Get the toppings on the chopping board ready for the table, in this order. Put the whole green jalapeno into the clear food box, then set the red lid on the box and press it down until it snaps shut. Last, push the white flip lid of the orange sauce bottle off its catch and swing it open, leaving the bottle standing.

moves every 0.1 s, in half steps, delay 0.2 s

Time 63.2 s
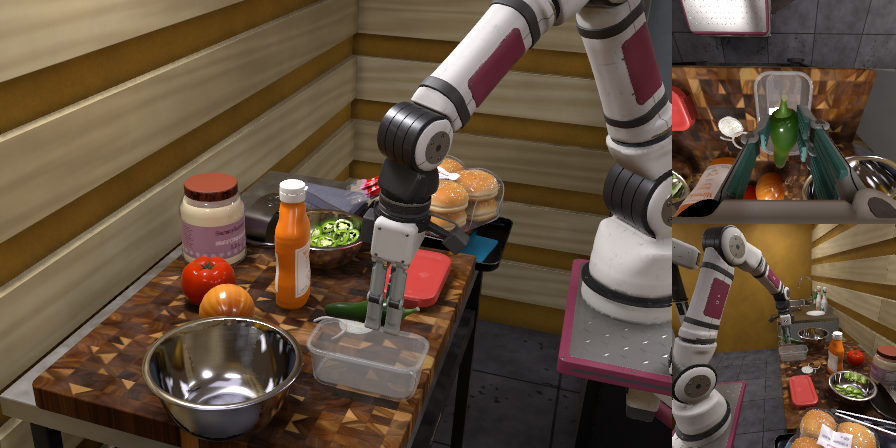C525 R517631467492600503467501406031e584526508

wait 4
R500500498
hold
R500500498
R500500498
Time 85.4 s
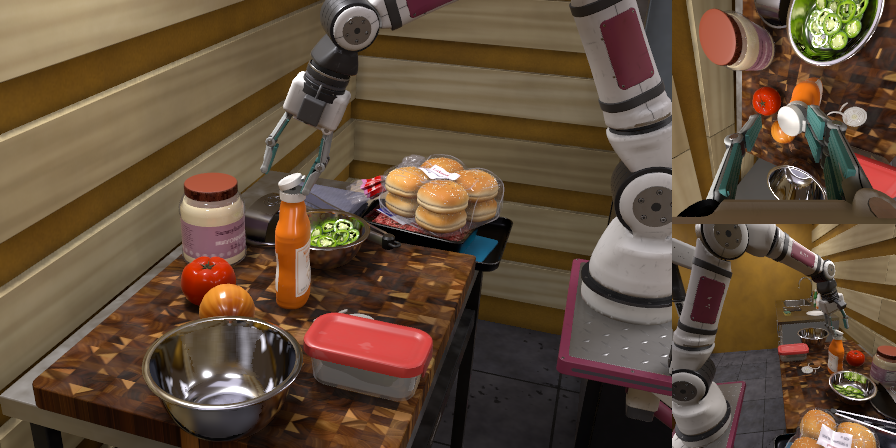C525 R482603523465593506592536484057e587523532

R472484502
R466488502
R462494504
R462500504
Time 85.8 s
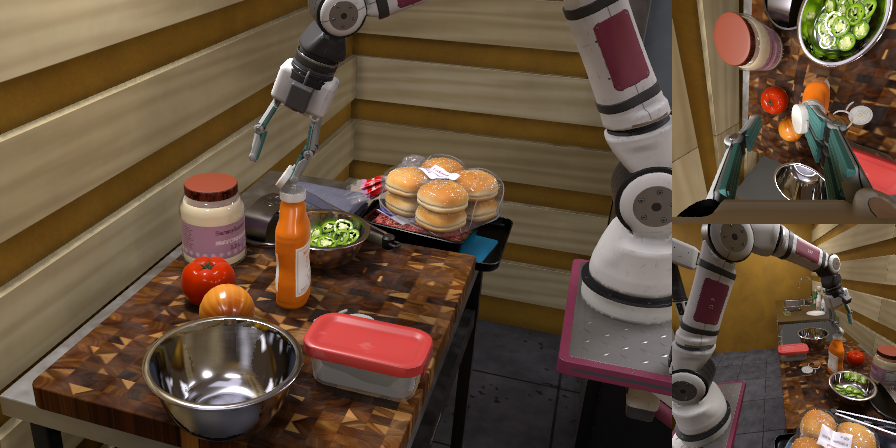C525 R477599524465594506592535484057e583524533

R468508502
R476512500
R486508499
hold
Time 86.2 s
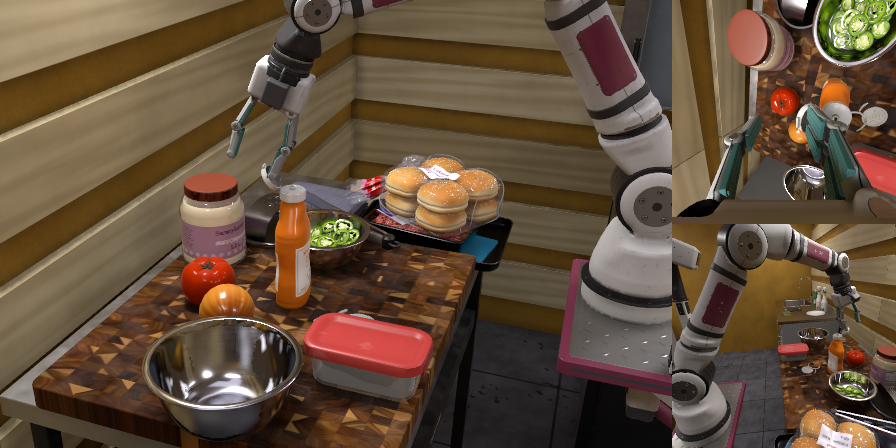C525 R468599525465594506592535484057e576528534

hold
hold
R514466495500500500516
R526436494500500500540
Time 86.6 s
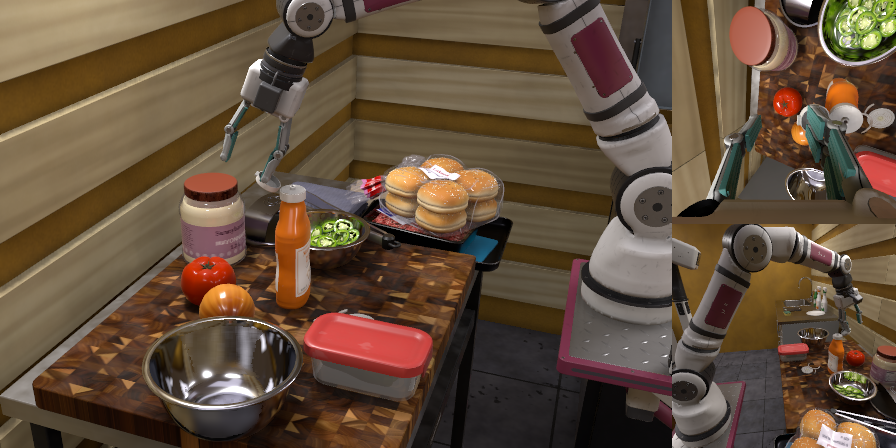C525 R467600525465593506592536484057e574530534

R533424492
R531428492500500500540
R531428492500500500522
R531434492
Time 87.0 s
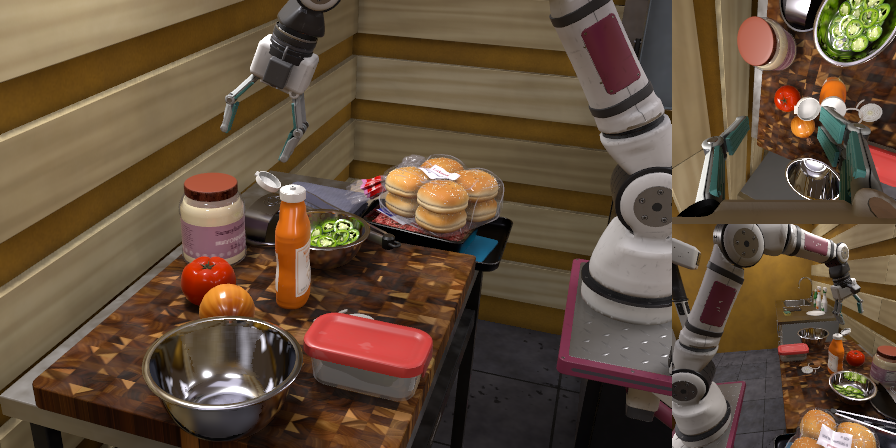C525 R471589525465593506592536484098e580526533

R520460493
hold
hold
hold
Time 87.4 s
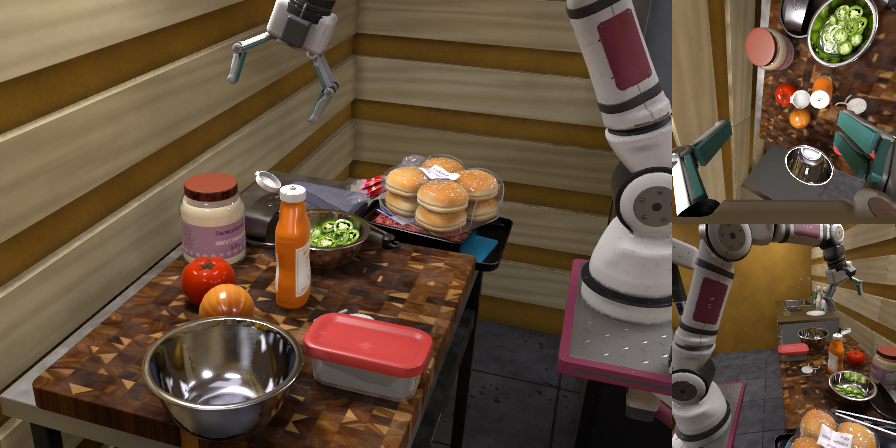C525 R477576524465593506592536484120e585523532

hold
hold
hold
hold
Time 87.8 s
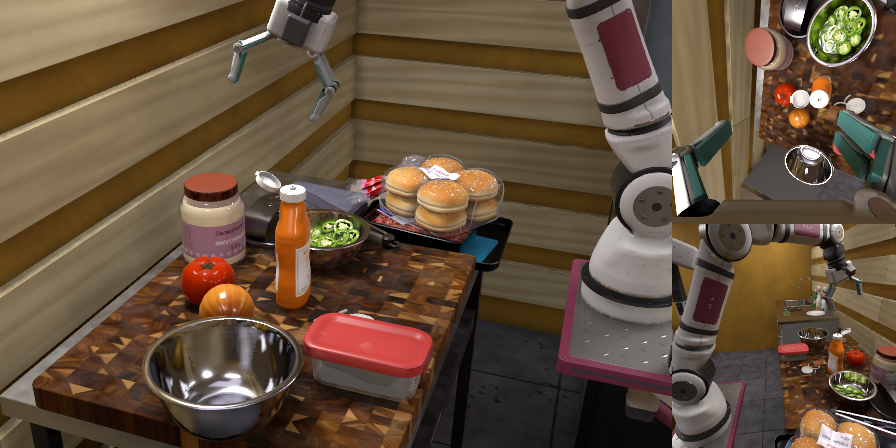C525 R477576524465593506592536484120e585523532

hold
hold
hold
hold
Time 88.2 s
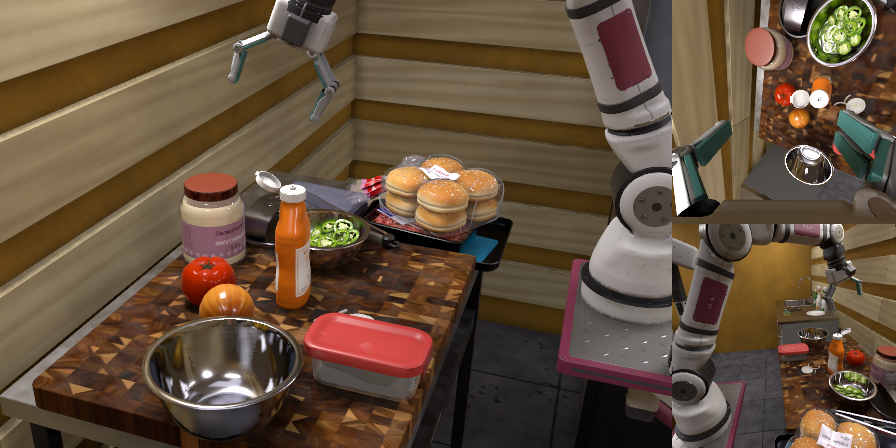C525 R477576524465593506592536484120e585523532

done
